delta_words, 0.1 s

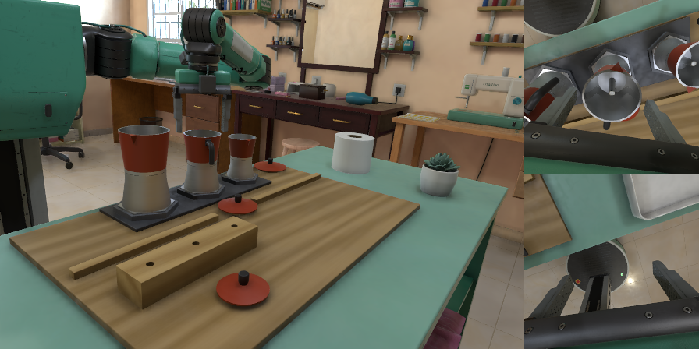R -520 70 498, 0 100 -1, -74 0 -67, 110. L -124 161 824, 0 100 0, 92 0 40, 93. Base. Camera 337, 2 31 95, 100 -6 0

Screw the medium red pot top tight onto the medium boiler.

R right 0 L right 1 near 1 ccw 26 B500500500
